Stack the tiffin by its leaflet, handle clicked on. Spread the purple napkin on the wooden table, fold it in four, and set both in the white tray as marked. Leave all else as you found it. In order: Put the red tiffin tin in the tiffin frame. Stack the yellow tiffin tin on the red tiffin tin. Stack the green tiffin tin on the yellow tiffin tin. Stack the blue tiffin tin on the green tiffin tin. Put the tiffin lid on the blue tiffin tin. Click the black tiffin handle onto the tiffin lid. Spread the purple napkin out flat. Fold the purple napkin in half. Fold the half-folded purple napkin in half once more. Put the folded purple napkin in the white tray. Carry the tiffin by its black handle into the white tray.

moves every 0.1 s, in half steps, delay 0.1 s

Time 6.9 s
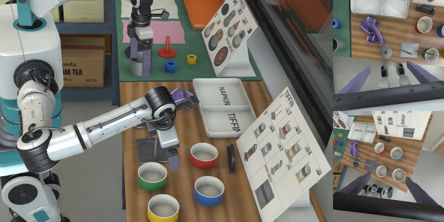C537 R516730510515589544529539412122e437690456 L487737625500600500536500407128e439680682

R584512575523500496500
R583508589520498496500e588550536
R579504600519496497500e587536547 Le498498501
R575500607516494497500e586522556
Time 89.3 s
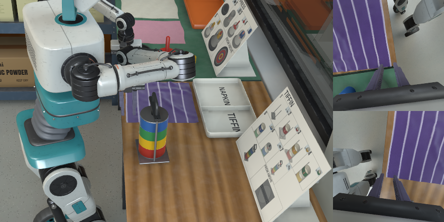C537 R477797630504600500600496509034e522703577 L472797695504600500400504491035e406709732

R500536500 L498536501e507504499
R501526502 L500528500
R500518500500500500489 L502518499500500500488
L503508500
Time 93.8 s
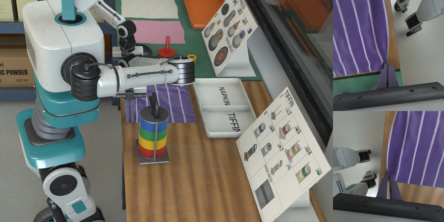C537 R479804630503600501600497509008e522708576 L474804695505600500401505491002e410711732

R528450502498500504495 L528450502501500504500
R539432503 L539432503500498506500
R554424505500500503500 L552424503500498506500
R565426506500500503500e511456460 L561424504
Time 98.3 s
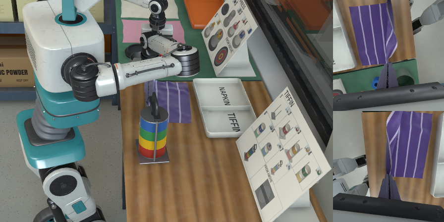C537 R498780636501600500600499495002e525694569 L502775696500600500400500495002e433703726

R537474485500490500500 L512494498
R519488495 L506498500
R506496500
R500500500 L500500500
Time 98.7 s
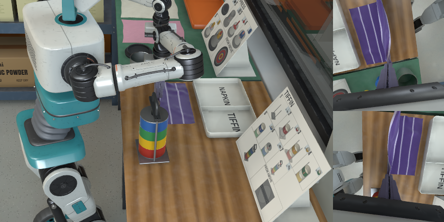C537 R507774633500600500600500504002e526691561 L505774696500600501400500496002e436702725

hold
hold
hold
L500500500498500501500
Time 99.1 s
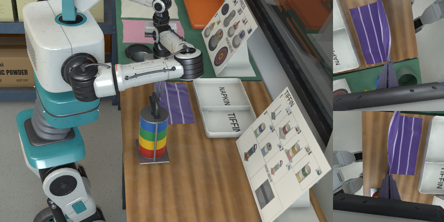C537 R507774633501600500600499503002e526691562 L505774696500600501400500496002e436702725

hold
hold
hold
hold
R517502499500496500500 L508502501500496500500
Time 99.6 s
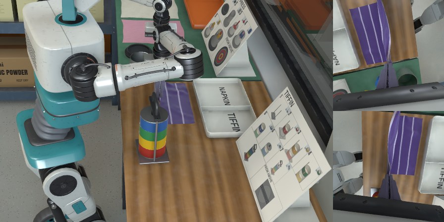C537 R507774633501600500600499503002e526691562 L505774696500600500400500496002e436702725

R539508496500492500500 L520508502500494500500
R561522495498490501500 L537522503502490499500
R578538497500488500500 L554538505502488496500
R581556500e503530497 L566556507500494494500
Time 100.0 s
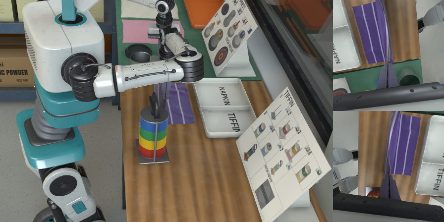C537 R515776632500600500600500508002e527694560 L509776696500600500400500491002e439704723

R576570504 L569570507501498492500e541528471
R562570505 L560568509502498490500
R548562507 L549560508502500490500
R535554504 L536554506502500493500
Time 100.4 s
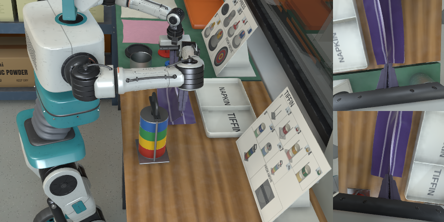C537 R531790633499600500599501511002e527701561 L523789698504600500401504488002e449710717

R527546504 L528548505502500493500
R522540505 L521540503
R515534503500498500516 L517532501500500494516
R508520501 L510520502
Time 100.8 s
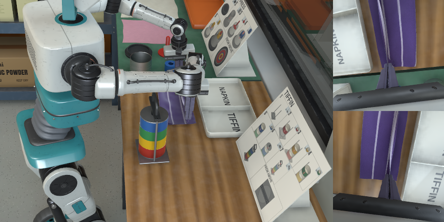C537 R538800634500600500599500511002e526708563 L530800698508600501401508488002e452716712

hold
hold
hold
hold
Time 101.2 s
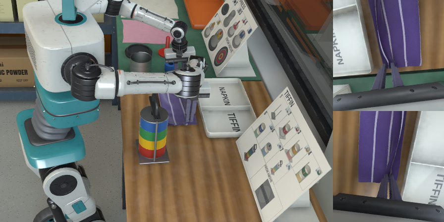C537 R539803634500600500599500512018e526710564 L531803699510599501401510488018e453717712

R501500502 L502500499
R511500504 L513500500
R522500505 L524500501
R528498505 L527498501
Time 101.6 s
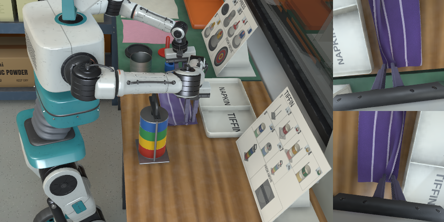C537 R541803634500600500599500512018e526711565 L533803699510599501401510488018e455717710

R525492505 L526492499
R514474504 L517474501
R504456502 L504456502
R490444498e507462489 L490442501e487464522
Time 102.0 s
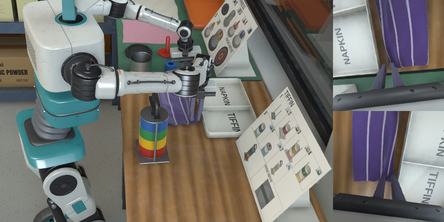C537 R545799635500600500599500512018e526709565 L537799699510600501401510488018e457715708

R482440497 L480440498
R480452498 L479452497
R486468499 L485470497
R492486499 L493486501
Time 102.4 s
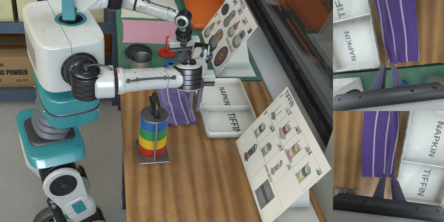C537 R541788635500600500599500512018e527702563 L534787698510599501401511488018e453709713

R497496500
L500500500
hold
R499498498 L499500498500502500532
R494490487 L494502492501506502500
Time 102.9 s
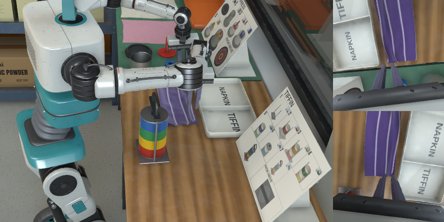C537 R541786635500600500599500512018e527702562 L533786698510599501401510488018e453709713

R488478473 L488502486501510502500
R478462453 L479502476501520502500
R469448435 L471504469503528503500
R464440423e503458419 L465504462503532503500
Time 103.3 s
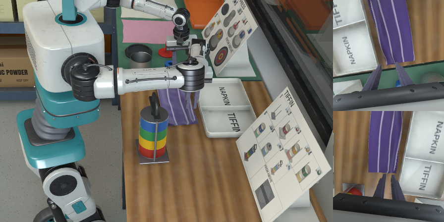C537 R537780627500600500599500512018e528696551 L530787695509600501400509500050e452709714

R463436419e496456414 L464504457503534503500
R462436417e490460417 L464504460501536504500
R460436419 L465504459501536504500
R460434419 L464504457501536504500
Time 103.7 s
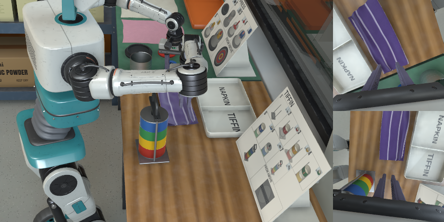C537 R529766609501600501599499512018e526688532 L522788686507600501404506526050e449709716

R462436417 L462504458501536504500
R463446422 L464504460501536504500
R466458429 L462506458501536504500e498496501
R475480448 L464506457501534504500e500496500
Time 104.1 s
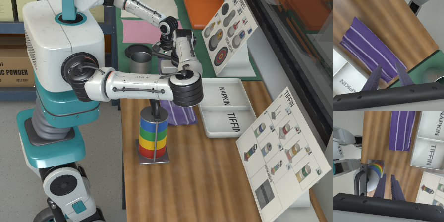C537 R520754592501600501599499512018e520684514 L514789676504600501415503552050e449709717

R484500469 L465504459500534503500e500498500
R494508487 L462506458500536503500e503502497
R499504496 L465504459500536503500e505502496
L466502460498534504500e509502492
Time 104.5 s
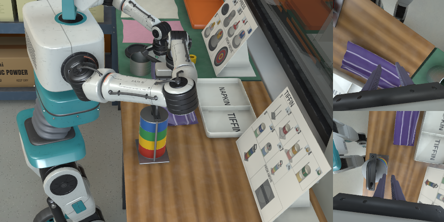C537 R518753586500600501599500512018e519685511 L507790668503600500429502570050e449709716

L468504465500530506500e509502492
L475502474500522503500e508502494
L486502483500516500500e505500496
L494502492e502500499
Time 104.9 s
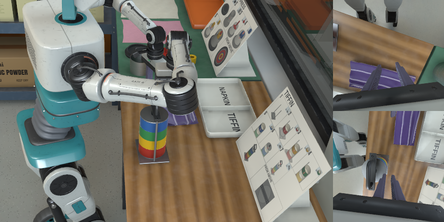C537 R518753586500600500599500512018e519685511 L500790660500600500448500585050e450709715

L497500497
L499500498498500501500
hold
hold
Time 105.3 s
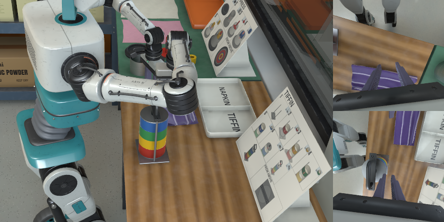C537 R518753586500600500599500512018e519685511 L499790659500600500450500586050e450709715

B500500499
B503500491
B508500476
B513500459
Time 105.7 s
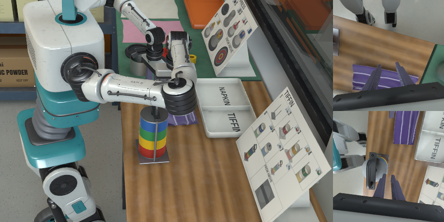C537 R518753583500600500600500509018e517685508 L502790657500600500452501588050e456709715

R502502499500502500500 L503500497 B518499446
R500500497 B520499438
L502500499 B521499434
B520499436
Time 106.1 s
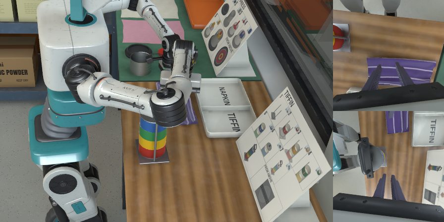C537 R523753567500600500599500490018e508685493 L521790643500600500469500595050e485709708

B518499443
B515499455
B510499470
B504500487
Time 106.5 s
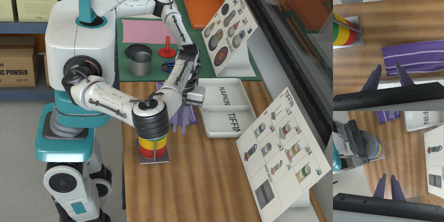C537 R524753555500600500597500477018e500685485 L532790630500600500482500598050e504709700

R500500503 L498500504
hold
hold
hold
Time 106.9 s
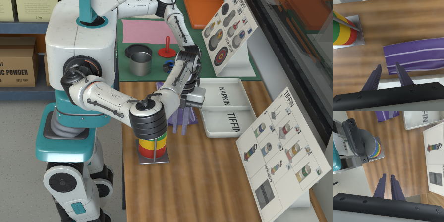C537 R524753554500600500597500475018e498685483 L533790630500600500483500599050e507709699

hold
hold
L501510502
L503520503503498500500
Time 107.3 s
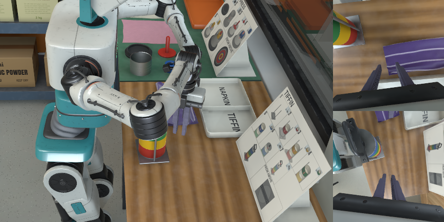C537 R524753554500600500597500475018e498685484 L533791630500600500483500599050e507709699

L501534504506498500500
L501544504507498502500
L501544504
L503538503
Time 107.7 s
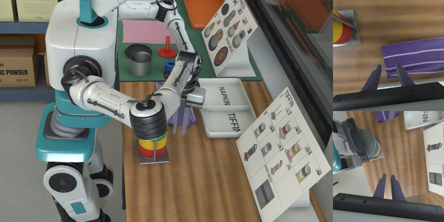C537 R524753554500600500597500475018e498685484 L533799631499600504482496598050e508712697

L501528502
L500520500502500499484
L500510503
L498506507500500500467
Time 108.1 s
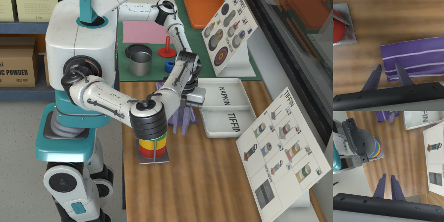C537 R524753554500600500597500475018e498685484 L533804631499600504482496598043e508716696

L496506511
L496504517500500500490
L496504517500500500492
L497506515501500502493
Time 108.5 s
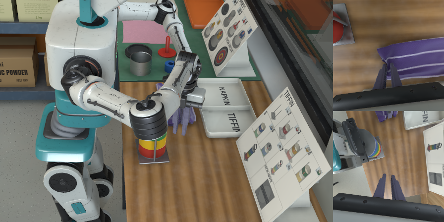C537 R524753554500600500597500475018e498685483 L533804633500600504482496598008e507716697

L496506511
hold
hold
hold
Le495512504
